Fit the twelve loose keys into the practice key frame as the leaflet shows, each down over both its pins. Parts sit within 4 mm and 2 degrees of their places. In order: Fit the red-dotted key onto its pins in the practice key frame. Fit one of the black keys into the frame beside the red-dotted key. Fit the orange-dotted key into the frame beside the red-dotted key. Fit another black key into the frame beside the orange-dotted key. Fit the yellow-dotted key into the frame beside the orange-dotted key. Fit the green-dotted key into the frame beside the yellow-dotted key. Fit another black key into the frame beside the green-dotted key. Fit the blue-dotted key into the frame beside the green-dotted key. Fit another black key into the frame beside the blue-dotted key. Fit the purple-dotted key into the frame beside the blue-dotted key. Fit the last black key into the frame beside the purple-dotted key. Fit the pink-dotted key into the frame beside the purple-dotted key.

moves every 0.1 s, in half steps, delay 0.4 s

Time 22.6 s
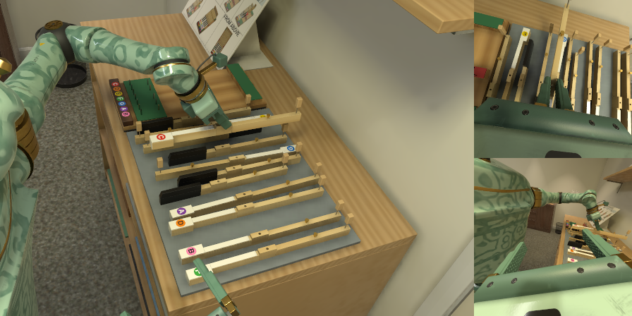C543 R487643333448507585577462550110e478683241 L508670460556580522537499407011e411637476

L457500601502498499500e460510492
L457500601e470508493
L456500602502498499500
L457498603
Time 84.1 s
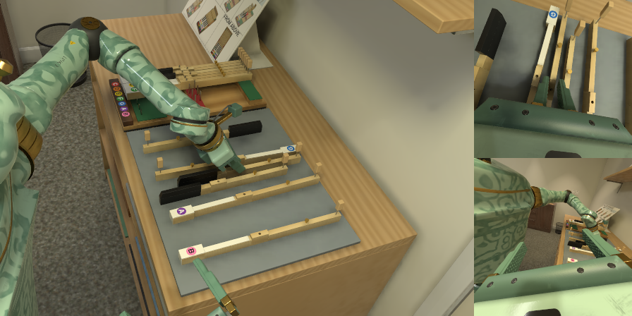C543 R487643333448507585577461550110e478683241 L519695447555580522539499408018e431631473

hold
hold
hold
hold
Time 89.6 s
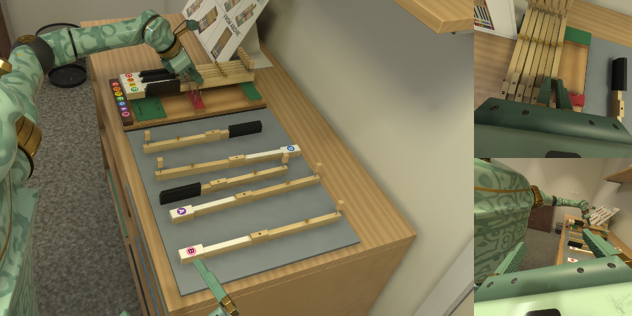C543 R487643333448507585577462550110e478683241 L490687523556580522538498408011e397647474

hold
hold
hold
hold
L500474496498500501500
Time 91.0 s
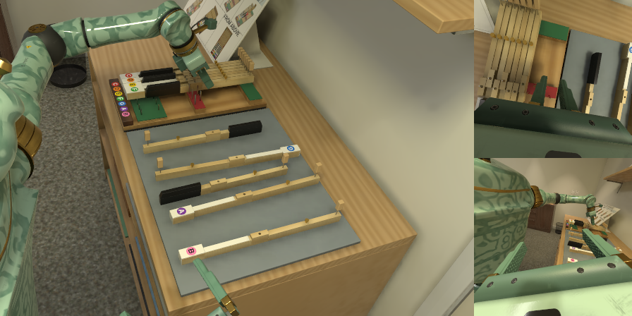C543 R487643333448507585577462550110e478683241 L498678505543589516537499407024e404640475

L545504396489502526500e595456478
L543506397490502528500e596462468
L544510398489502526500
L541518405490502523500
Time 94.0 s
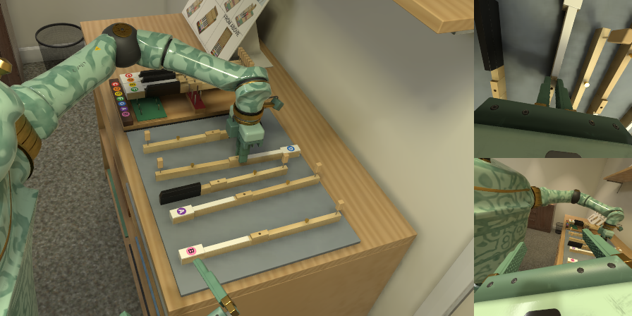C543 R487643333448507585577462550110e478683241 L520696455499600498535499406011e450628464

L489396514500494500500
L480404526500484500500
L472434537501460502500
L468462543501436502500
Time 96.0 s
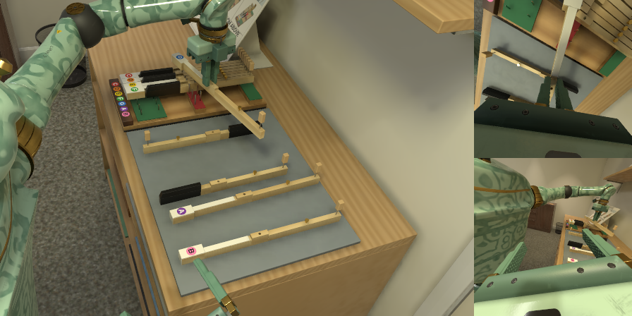C543 R487643333448507585577462550110e478683241 L496665492502600498570500571011e427624472

L465500545499422498500
L467504546501424497500
L467516546501428497500
L469528545500436500500
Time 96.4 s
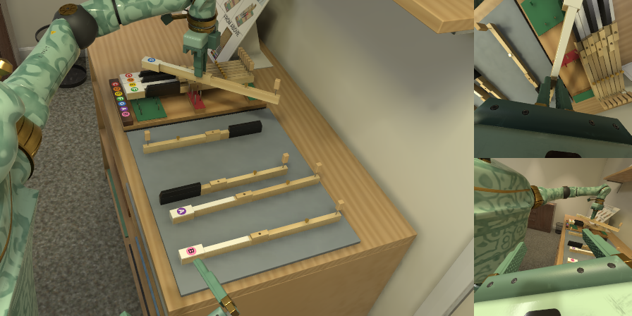C543 R487643333448507585577462550110e478683241 L489666501503600498520501598011e423626473

L476540532500460500500
L486544516
L494530505
hold
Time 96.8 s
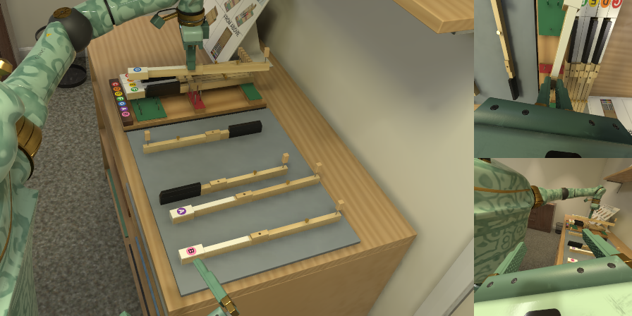C543 R487643333448507585577461550110e478683241 L483668510504600500473501596011e421628474

hold
hold
L500500500
L499504503501500497500
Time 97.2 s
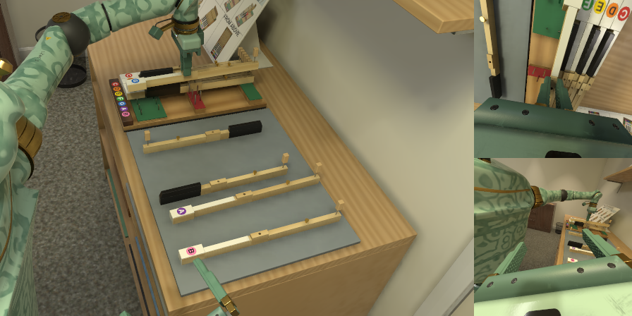C543 R487643333448507585577462550110e478683241 L481676514504600500462501592011e419631475

L497508504
L497510504501498497500
L497510504
L497508504501500497500
L498508505500500496500
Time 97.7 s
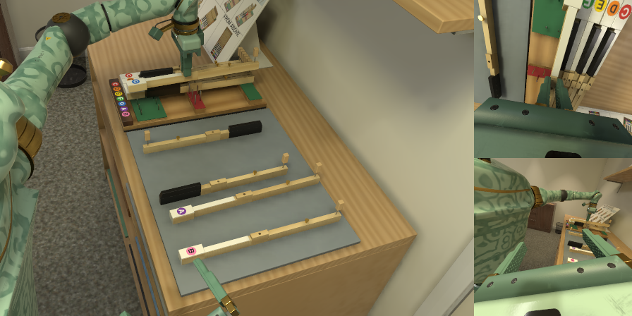C543 R487643333448507585577462550110e478683241 L481676514505600500462501592011e418632475

L497506504
L498504501
L500506500
L500508500
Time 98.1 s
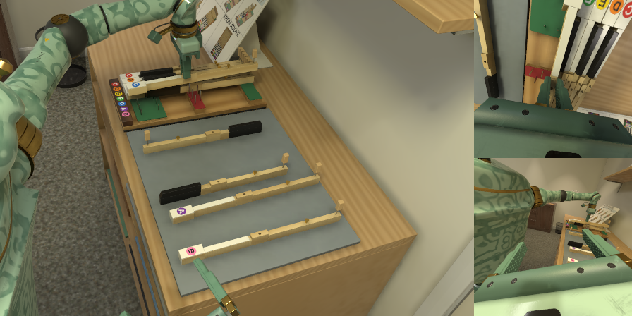C543 R487643333448507585577462550110e478683241 L480679515506600501461502592011e417633475

L499508498
L499508498498500501500
L500510500
L500510500499500503500
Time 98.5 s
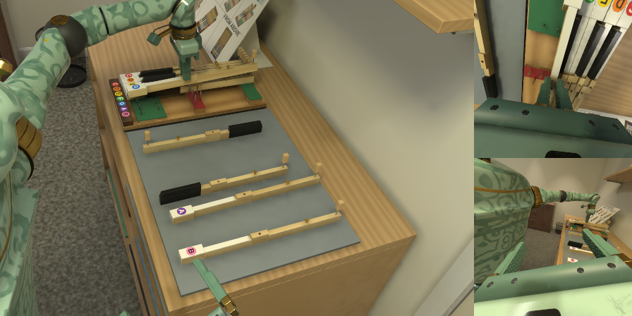C543 R487643333448507585577462550110e478683241 L480681515507600501461502592011e417633475

L500508500501502502500
L500508500501502502500
L500510500
L500510500498500501500
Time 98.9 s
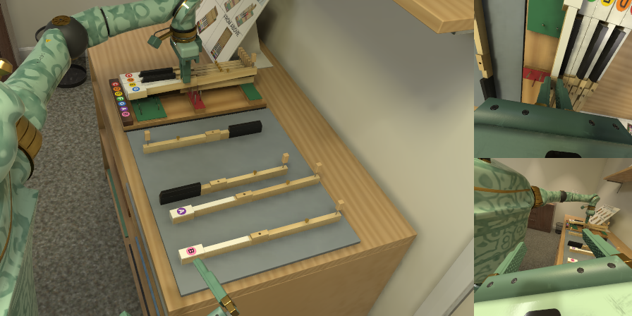C543 R487643333448507585577462550110e478683241 L480683515505600500461502592011e418634475

L500510500
L500510500
L500510500501500502500
L500510500499500503500
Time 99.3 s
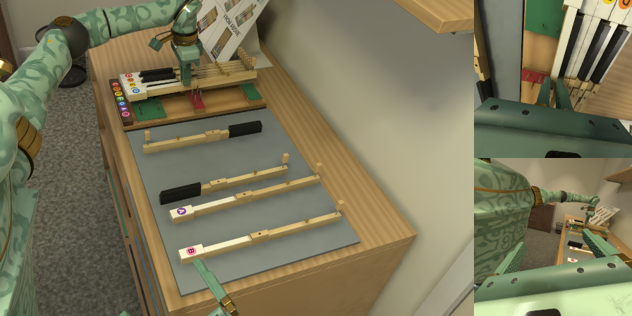C543 R487643333448507585577462550110e478683241 L480685515504600499462502592011e418634475

hold
hold
hold
L500498500500500500510
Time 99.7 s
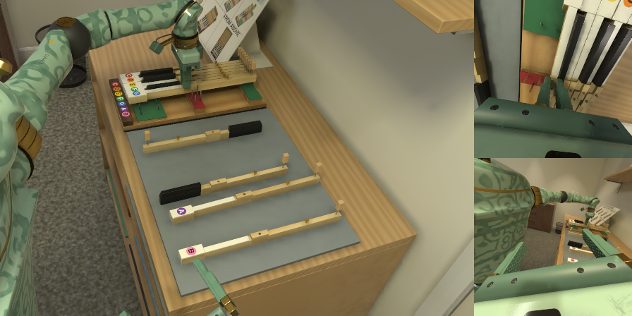C543 R487643333448507585577462550110e478683241 L481688515502600499462502592011e420634475

L500500500500500500507
hold
hold
L498498501
hold
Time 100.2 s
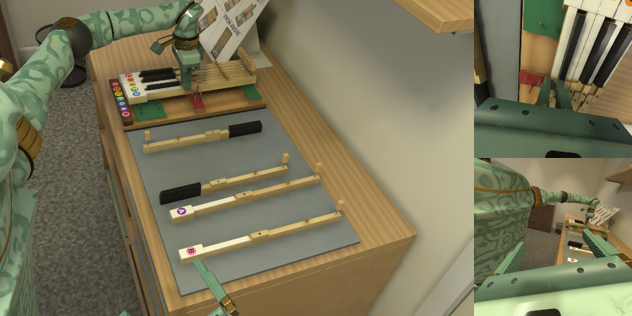C543 R487643333448507585577461550110e478683241 L481688515502600499462502592022e420634475

hold
L499474498
L501452493501500502506
L512446467498500505500
L526460437496500509500e517478498
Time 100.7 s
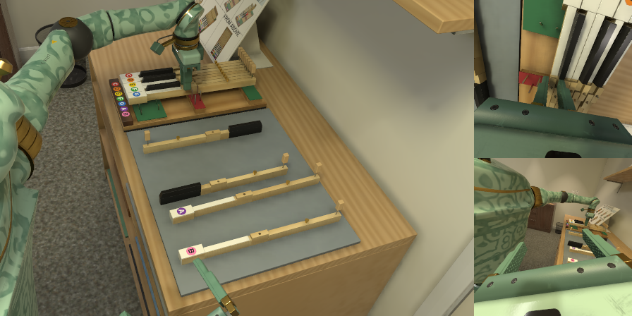C543 R487643333448507585577462550110e478683241 L481688515502600499462502592018e420634475

L537480415495500512500e521482496
L538498404496500513500e525486496
L539510401496500513500e530490493
L540512403495500512500e537488492
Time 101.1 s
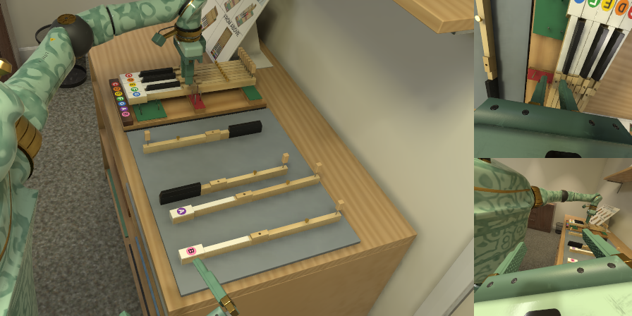C543 R487643333448507585577461550110e478683241 L482679511500600498462502592024e421632475

L539518406495500512500
L535526415494500510500
L526536437495500507500
L514538466
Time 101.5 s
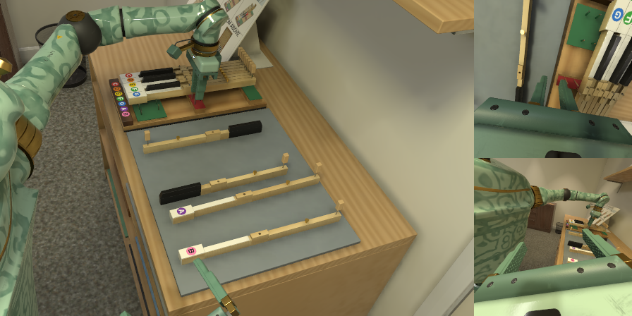C543 R487643333448507585577462550110e478683241 L491680489490599495462501592024e428628473

L504524487
L500508496
hold
hold
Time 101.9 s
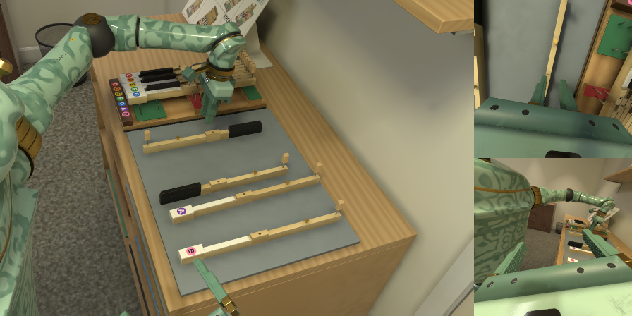C543 R487643333448507585577462550110e478683241 L497686476484598493462500592024e434629471

L501512497
L503524496
L501530497
L499528498
L499524498
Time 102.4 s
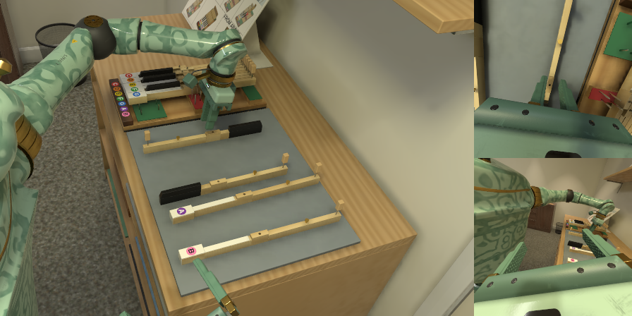C543 R487643333448507585577461550110e478683241 L497687475484598492462501592024e435630471

L499518498
L500508500
hold
hold
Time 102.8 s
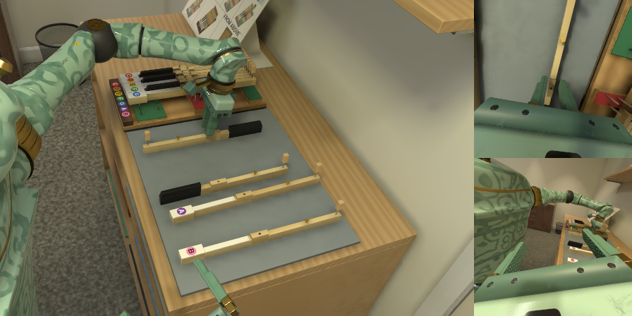C543 R487643333448507585577462550110e478683241 L498694475484598492462501592024e435632471

L498500501499500498476
hold
hold
L499498498
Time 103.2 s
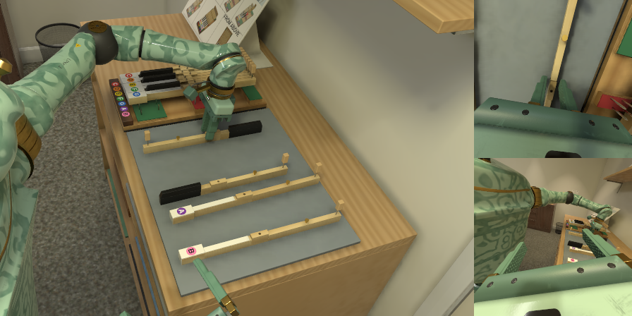C543 R487643333448507585577462550110e478683241 L498695475484598492462501592024e435632471

hold
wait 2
L500472500
L498444501
L498414501
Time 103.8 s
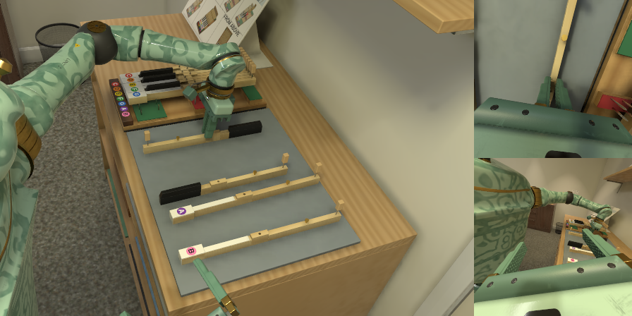C543 R487643333448507585577462550110e478683241 L498696475485598492462502592011e435633471

L498400501
L496396513501506502500
L494408528500516504500
L492438533500540504500
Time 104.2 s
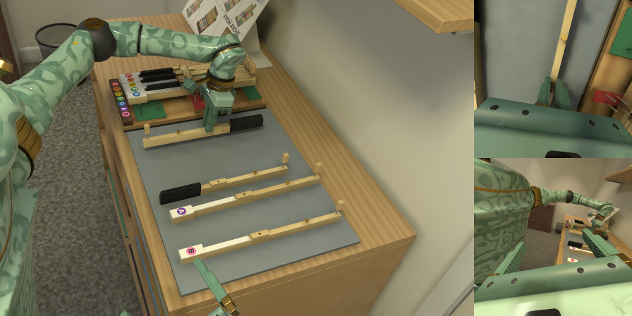C543 R487643333448507585577462550110e478683241 L497688475485599492462502592011e434631471

L492468533501564502500
L492484533503578501500e502476495
L494488532503580501500
L494490532502580504500
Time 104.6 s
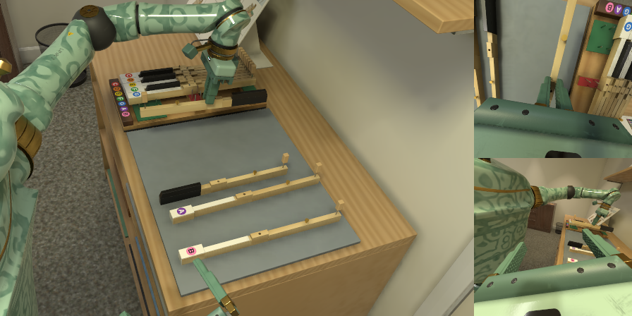C543 R487643333448507585577461550110e478683241 L497669479484598493469502595011e435623470

L494494532502578504500
L496496531501578502500e485506506
L496498531500578500500e480516510
L497498533503578501500e480516510
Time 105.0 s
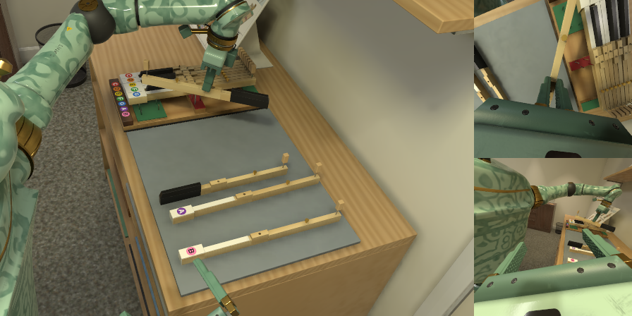C543 R487643333448507585577462550110e478683241 L496666486482598505531501595011e435618469

L497498533503578501500
L498498530503578501500
L497498529500578500500
L495498530500578500500
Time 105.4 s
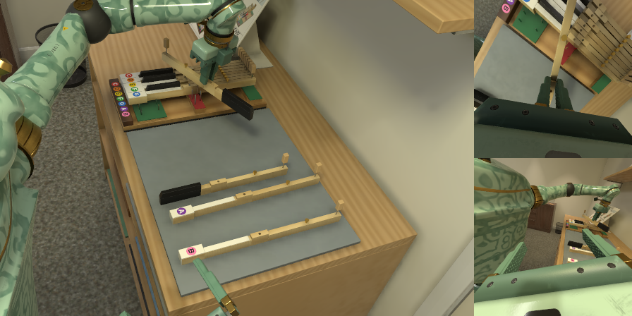C543 R487643333448507585577462550110e478683241 L495665493488598514578501563011e431620470

L498498530500580500500
L498498530503580501500
L499498528503578501500e482524509
L498500526500578500500e483524506
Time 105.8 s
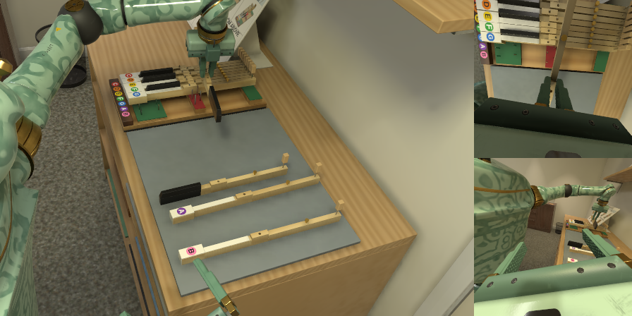C543 R487643333448507585577461550110e478683241 L495665500498598518599500511011e426622472

L496504527500578500500e487514505
L496504527500578500500
L496506527500576500500
L495516530500570500500
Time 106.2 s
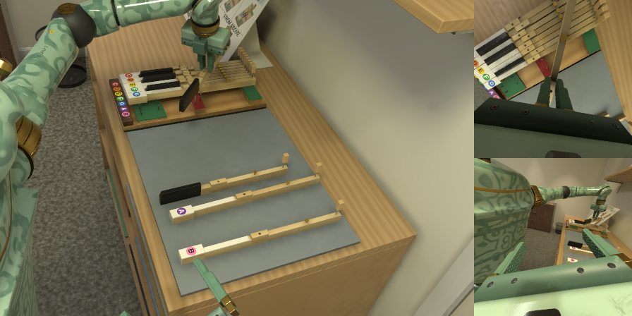C543 R487643333448507585577461550110e478683241 L494665506509598517589499454011e422626474

L493530530502560499500
L494542523502536499500
L497544513
L498530505
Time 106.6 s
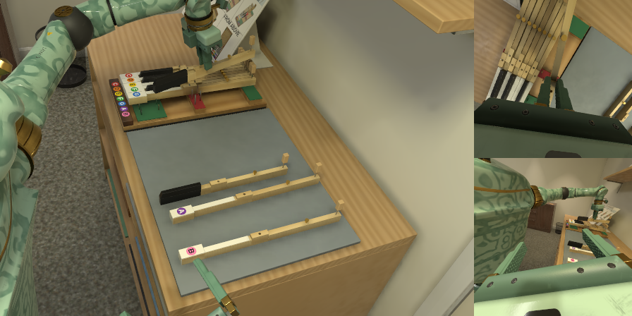C543 R487643333448507585577462550110e478683241 L494667511517598510557498418011e421627474

hold
hold
L499496498
hold
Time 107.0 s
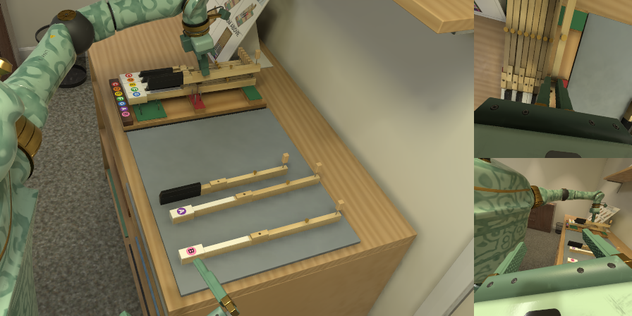C543 R487643333448507585577462550110e478683241 L493676515519598507538499408011e421629474

L498502501
L497506504499500498500
L496508506
L496508506501498497500
L499506503
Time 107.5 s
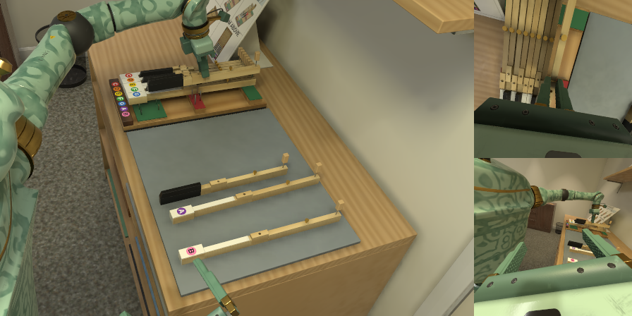C543 R487643333448507585577462550110e478683241 L493676515519598507538499408011e421630474

L498504501
L500506500
L500508500
L499508498
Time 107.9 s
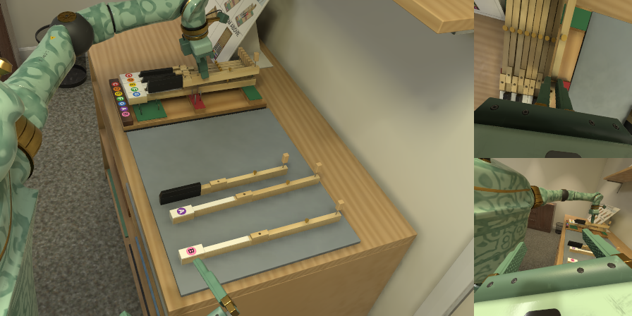C543 R487643333448507585577462550110e478683241 L493678516520598507539498408011e420631475

L499508498498500501500
L499510498
L501512497499502503500
L501510497499502503500
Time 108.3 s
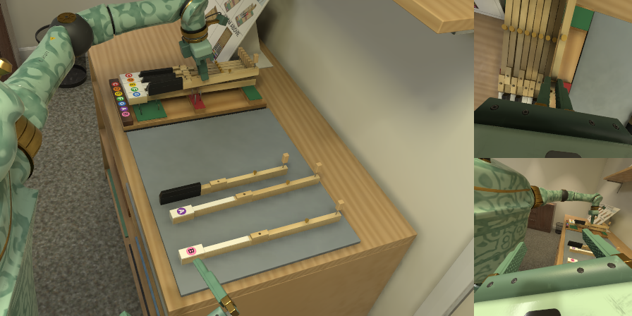C543 R487643333448507585577462550110e478683241 L493680516520598507539499408011e420631475

L499508498
L499508498498500501500
L499510498
L499510498
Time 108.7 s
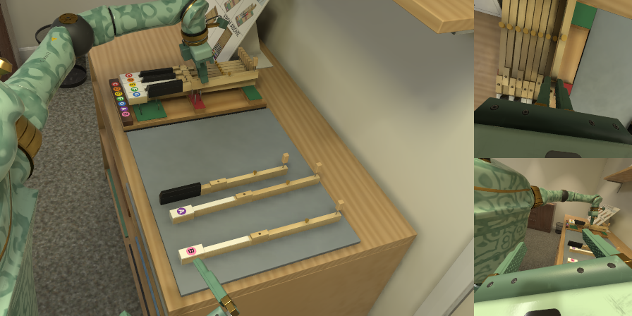C543 R487643333448507585577462550110e478683241 L493682516519598507539499408011e421631475

L499510498498500501500
L500508500
L500508500499500503500
L499504498
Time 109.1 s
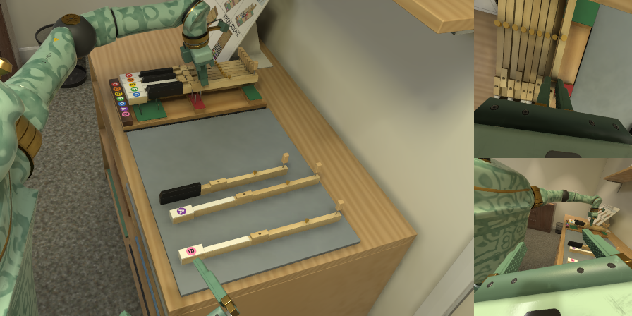C543 R487643333448507585577462550110e478683241 L493685516518598506538499408011e422632474

L499500498
hold
hold
L499498498500500500510
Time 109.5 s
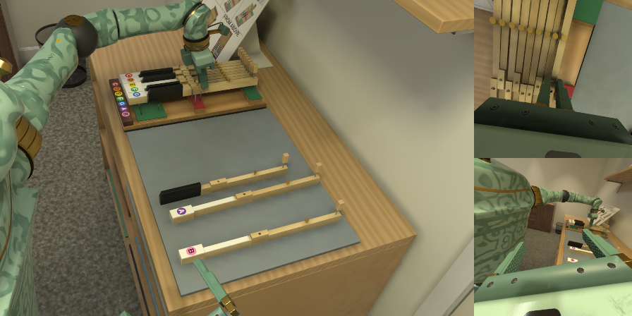C543 R487643333448507585577462550110e478683241 L493687516516599505538499408011e424632474

L499498498500500500507
hold
L500500500
hold
